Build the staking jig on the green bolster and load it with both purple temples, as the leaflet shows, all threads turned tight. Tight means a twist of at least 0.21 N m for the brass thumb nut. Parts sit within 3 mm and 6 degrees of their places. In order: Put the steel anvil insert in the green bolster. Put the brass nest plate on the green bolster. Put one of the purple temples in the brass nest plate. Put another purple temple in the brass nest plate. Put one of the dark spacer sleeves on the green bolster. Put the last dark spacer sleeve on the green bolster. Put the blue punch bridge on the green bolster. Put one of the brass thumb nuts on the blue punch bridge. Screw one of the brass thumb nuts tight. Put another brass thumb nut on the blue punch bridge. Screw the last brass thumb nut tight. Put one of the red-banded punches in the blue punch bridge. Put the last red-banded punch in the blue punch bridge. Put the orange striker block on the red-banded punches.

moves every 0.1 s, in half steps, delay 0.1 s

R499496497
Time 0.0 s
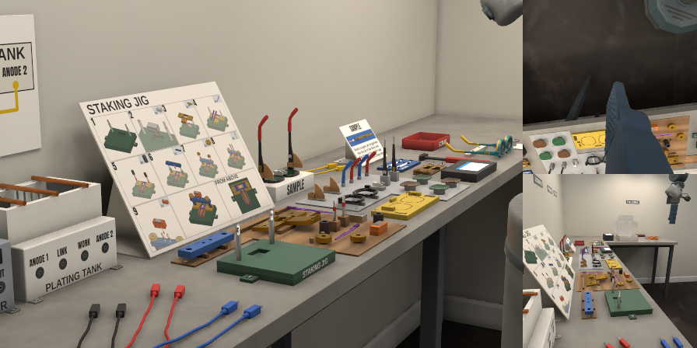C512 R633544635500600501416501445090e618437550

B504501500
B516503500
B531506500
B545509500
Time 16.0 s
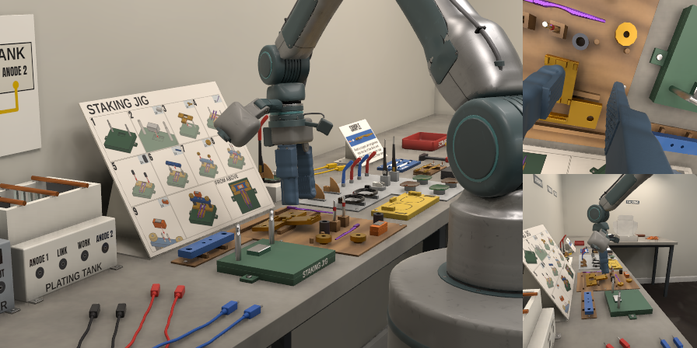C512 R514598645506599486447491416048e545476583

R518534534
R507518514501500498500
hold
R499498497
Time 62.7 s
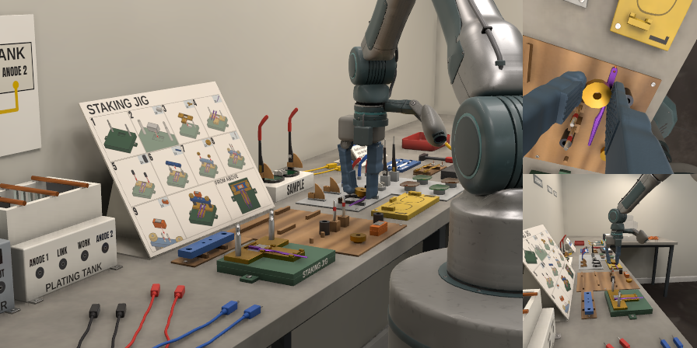C512 R552598668499600501585501448027e566478592

R471472461500578500500
R465480455500592500500
R464488454499598502500
R462492453499600502500
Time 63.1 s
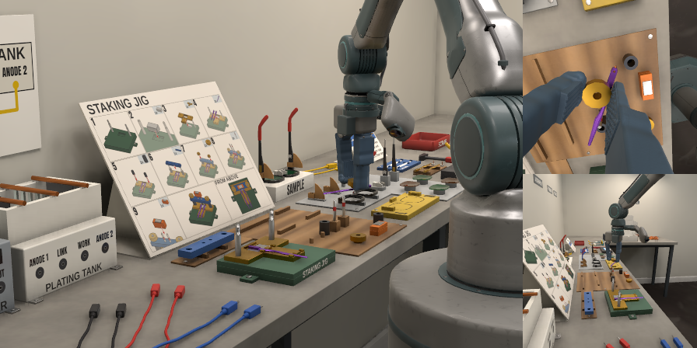C512 R546593660500600502543502410027e563472585

R465494452499602502500
R463496451499602502500
R463496451499602502500
R464498454499602502500
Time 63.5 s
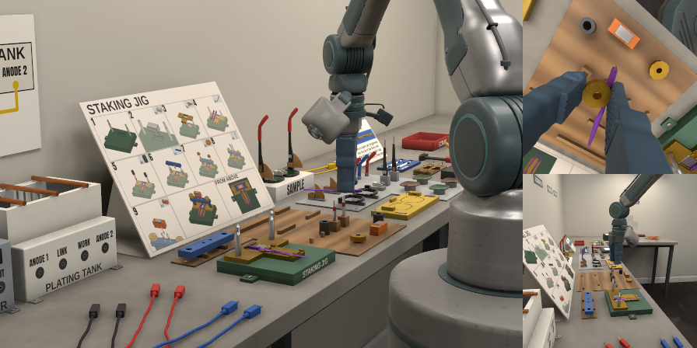C512 R538593650500600501471501404027e560468580

R464498454500600500500
R464500454500600500500
R463500451500600500500
R465502452502602501500
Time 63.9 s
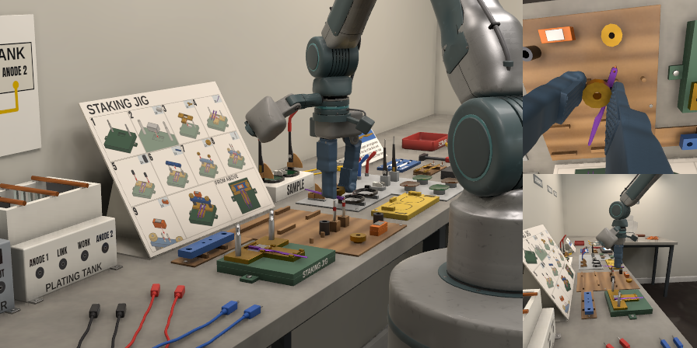C512 R531593641500600501414501448027e557465575

R464502454502602501500
R464504454501602503500
R465504452499600502500
R465504452500600500500
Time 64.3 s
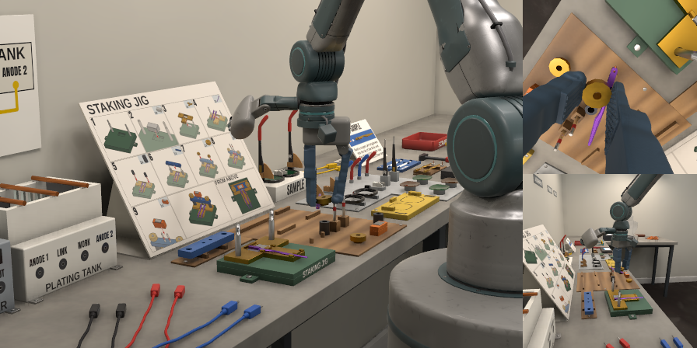C512 R523595632500600501402499520027e553463570

R464504454500600500500
R464506454500600500500
R465508452500600500500
R465508452500600500500
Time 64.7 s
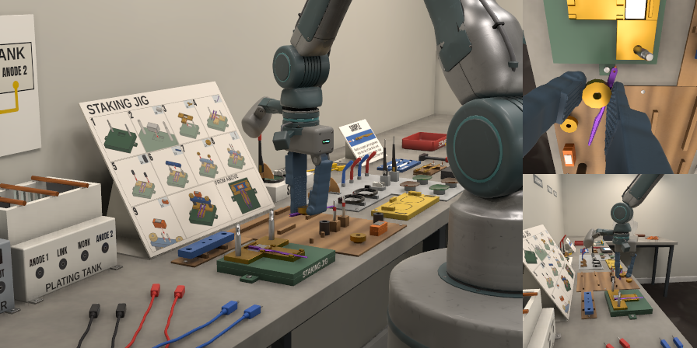C512 R515596622500600501440499580027e550462566

R465510452500600500500
R465512455500600500500
R467514456500596500500
R469516460500590500500
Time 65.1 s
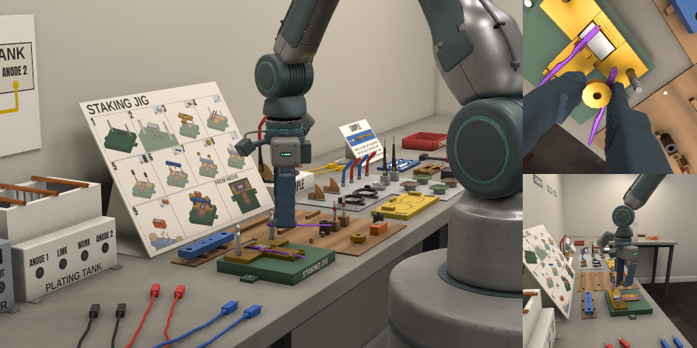C512 R508599613500600501508499600027e545462563

R476518467500568500500
R486518478500546500500
R495510489498522499500
R498502496499508502500
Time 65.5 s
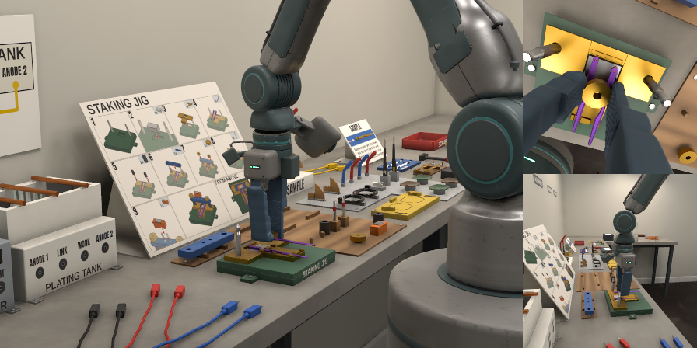C512 R503603607500600501550499587027e541463562

hold
hold
R503496499500500500500
hold
R500500500
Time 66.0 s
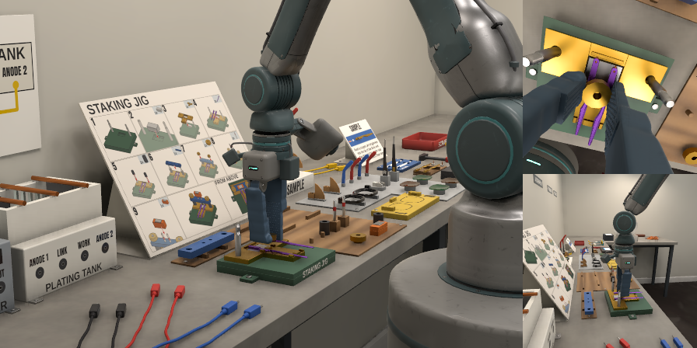C512 R503603607500600500551500586027e541463562

R500506500
R502508501
R503508499500502500500
R501504498
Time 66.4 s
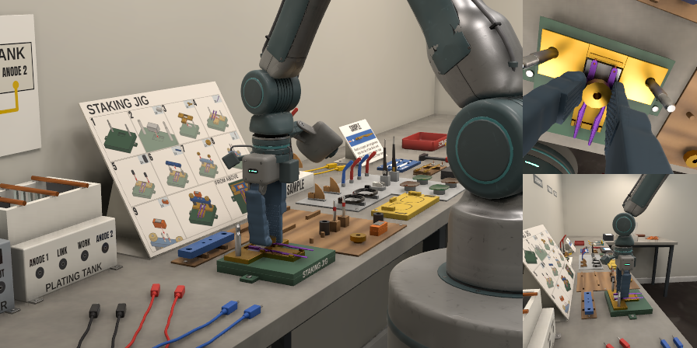C512 R503605607500600501551500586027e540464563

R501502498
R501500498500500500510
R501500498500500500508
hold
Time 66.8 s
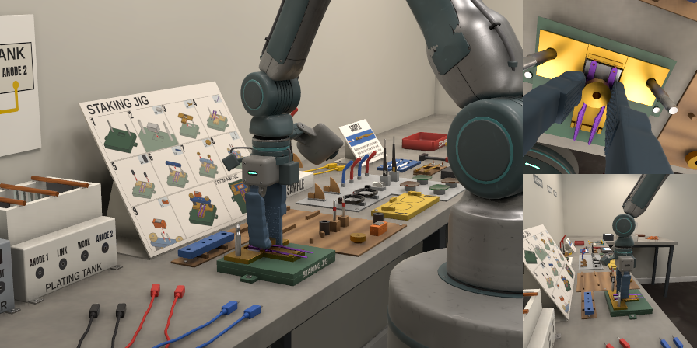C512 R503605607500600501552500586034e540464564

hold
R503498499
hold
R503496499
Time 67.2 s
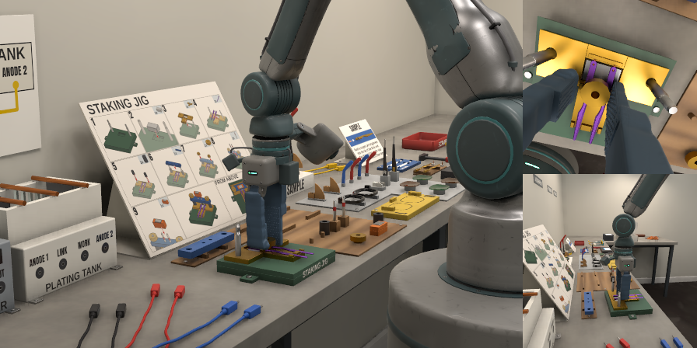C512 R503605607500600500552500586035e540464564

R503496499
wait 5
R503498499
hold
hold
hold
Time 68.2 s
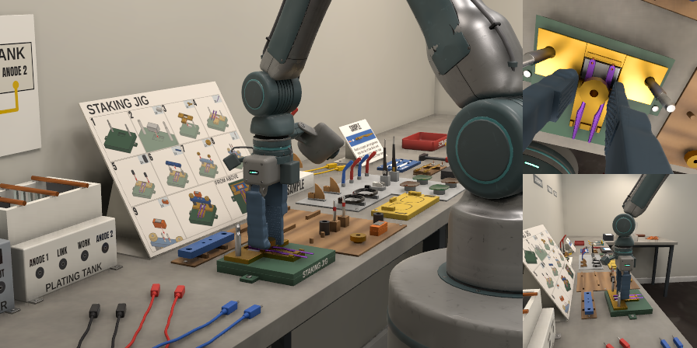C512 R503605607500600500552500586035e540464564

R501494498508486496500
R500490500517472492500
R496490502523458491500
R491494506522450493500
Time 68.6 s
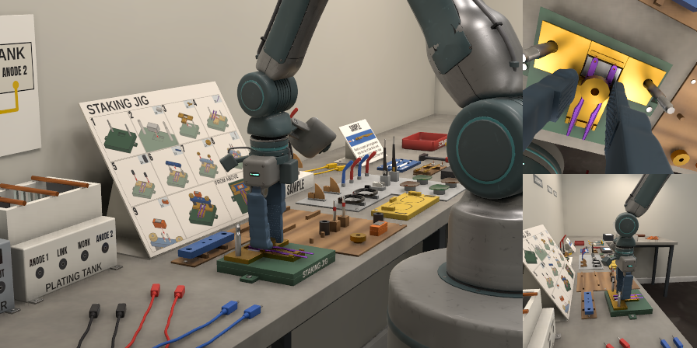C512 R503604607503600508540491591035e539463561

R488496507513442495500
R491498503506440499500
R494498501500446500500
R496498499499454502500
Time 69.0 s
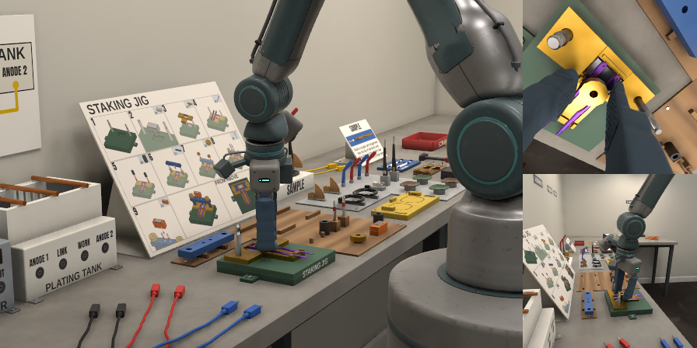C512 R501604608500598517500483598035e538462558

R497498498499466502500
R498498496502476501500
R499498494500486500500
R502498494500494500465
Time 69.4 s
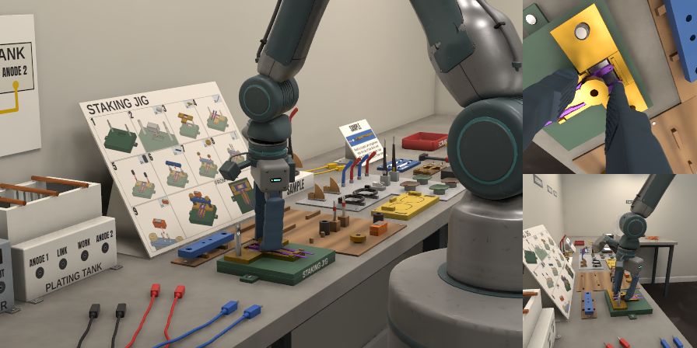C512 R500604608496598517477482596035e539462558

hold
hold
R501496498
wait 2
R501498498
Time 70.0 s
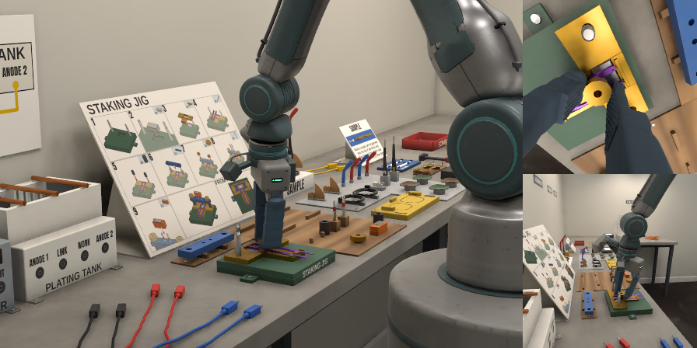C512 R500604608496598517476483595027e540462558

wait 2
R501492498
R506484499
R525476502
R552474506
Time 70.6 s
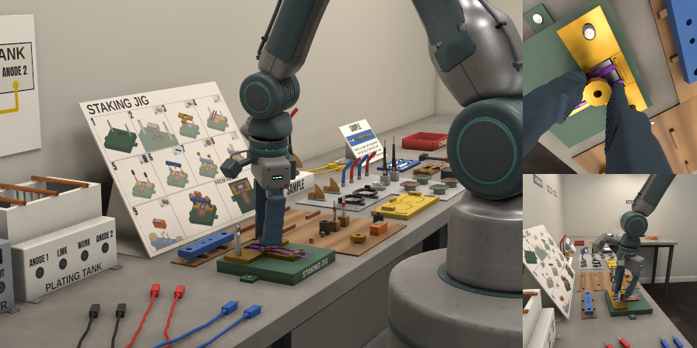C512 R500602608496598517476483595027e540461557

R577482511502502501500
R590492513503502499500
R584506511
R567516509502500497500
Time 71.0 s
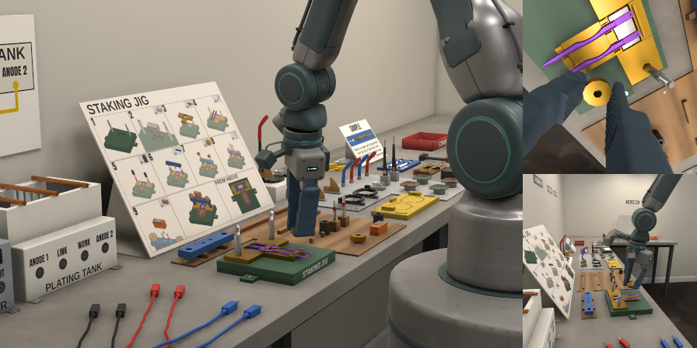C512 R516600610496598518477481595027e549457556

R537524506
R513526502
R501524498
R499516497
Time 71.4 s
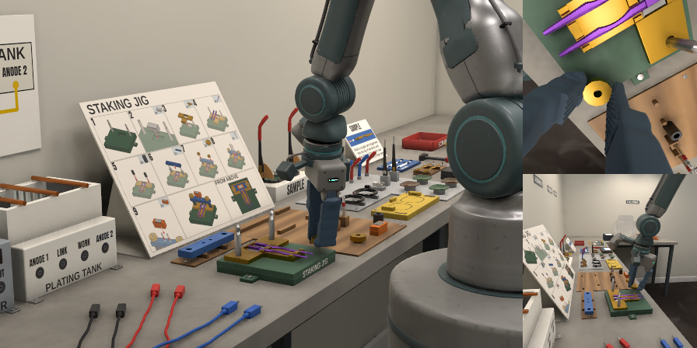C512 R523605611497598519476481595027e551458560

hold
R501500498500500500510
R501498498500500500507
hold
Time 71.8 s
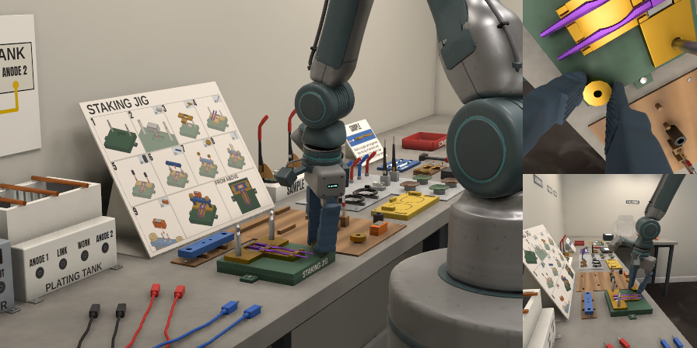C512 R523607611497598519476481595027e549460562

hold
hold
R500498500
R499498502
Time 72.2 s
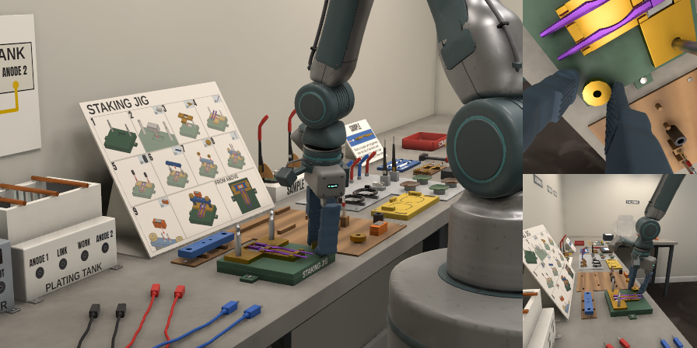C512 R523607611497598519476481595034e549460562

hold
hold
hold
R501490498
R501480498
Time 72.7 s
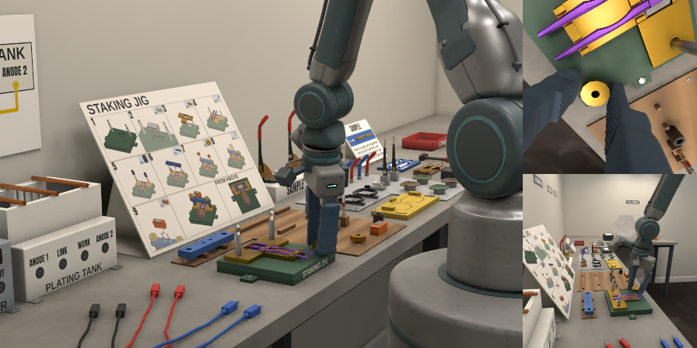C512 R523607612497598519476481595034e549460562

R501470498
R503466502500502500493
R515458520499514502500
R531456540496530499500
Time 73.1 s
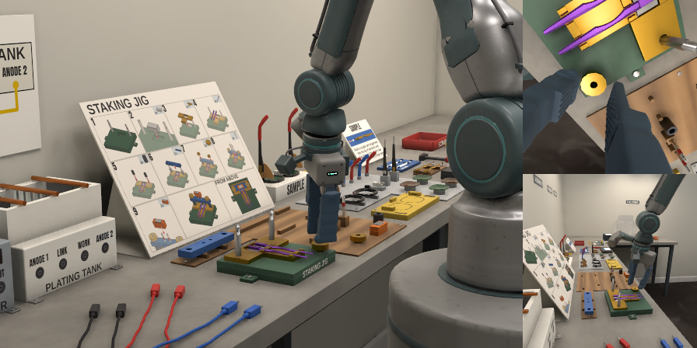C512 R523601612497598519478481596034e552457558

R546466560493546500500
R556478574493558500500
R560490582492562502500
R560494582492562502500
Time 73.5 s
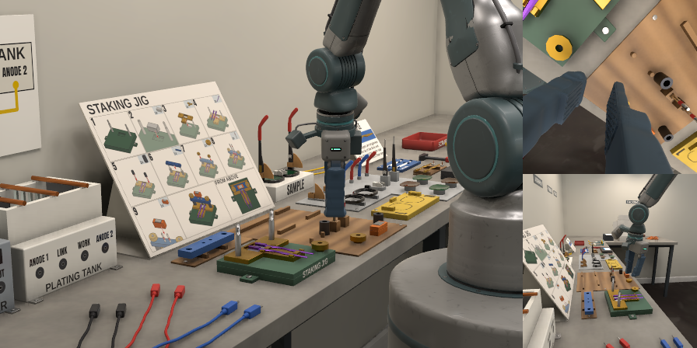C512 R533595626502599514512486598027e557457561

R560500582493564503500
R560504582493564503500
R560510582493562503500
R560514582495560504500
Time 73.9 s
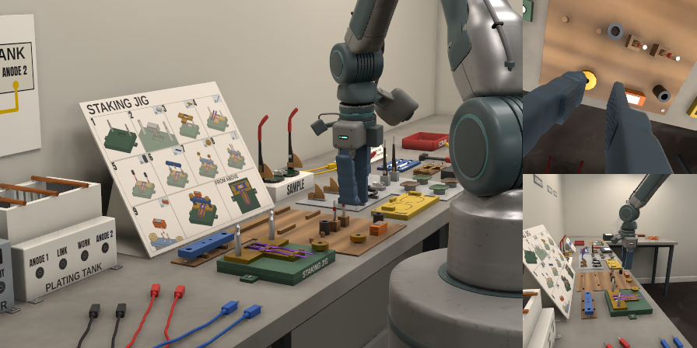C512 R546596643503600505555494583027e561463573

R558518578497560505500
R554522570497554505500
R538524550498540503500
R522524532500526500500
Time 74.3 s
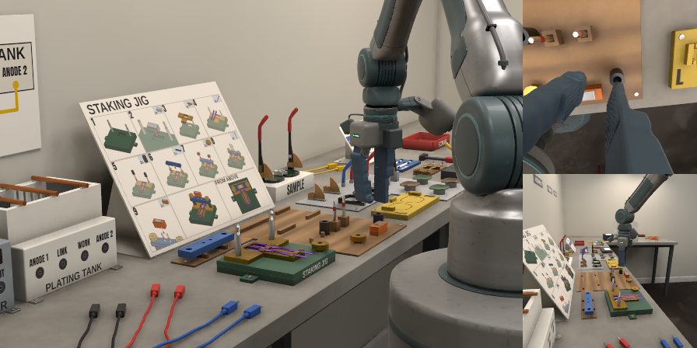C512 R557600659500600500584500554027e567472586

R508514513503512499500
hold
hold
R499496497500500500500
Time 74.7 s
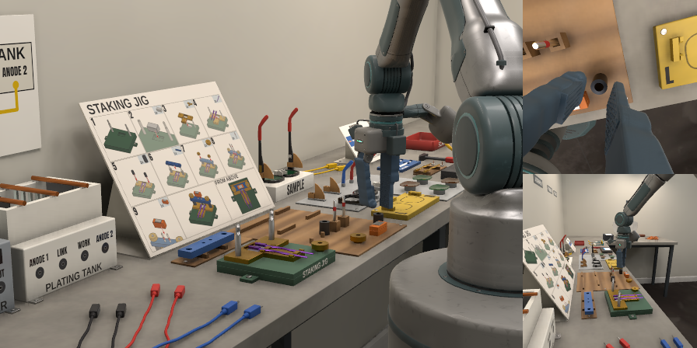C512 R559603662500600501588500547027e569476590

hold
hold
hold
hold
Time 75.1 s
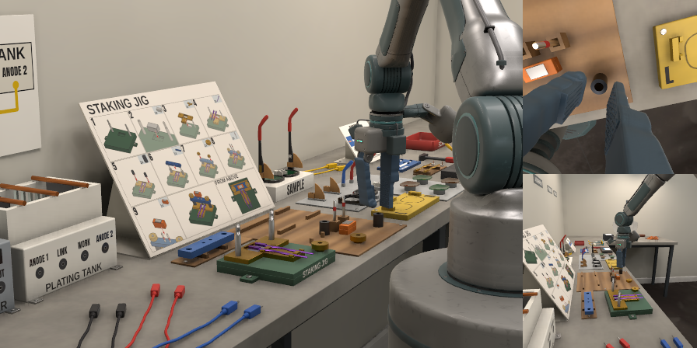C512 R559603662500600501588500547027e569476590

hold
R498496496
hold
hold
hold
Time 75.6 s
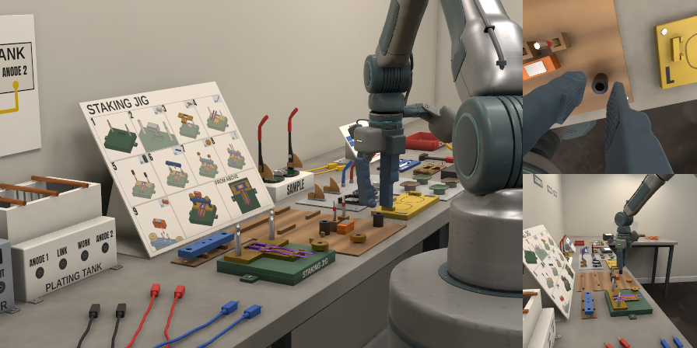C512 R559603662500600501588500547027e569476590

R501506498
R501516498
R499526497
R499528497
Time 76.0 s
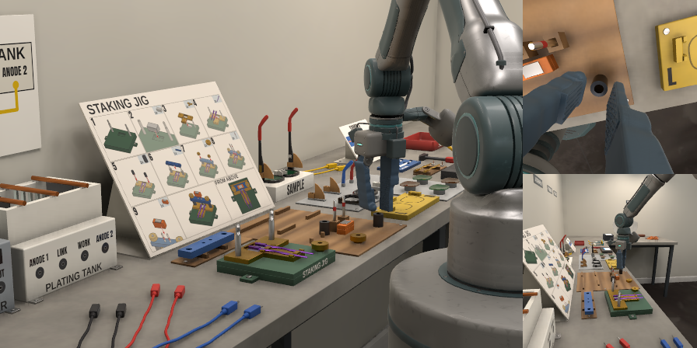C512 R559606662500600501588500547027e569477591

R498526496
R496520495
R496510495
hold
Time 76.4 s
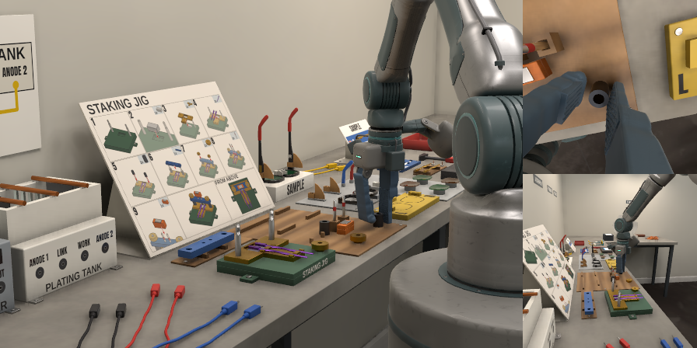C512 R559611662500600500588500547027e568480594

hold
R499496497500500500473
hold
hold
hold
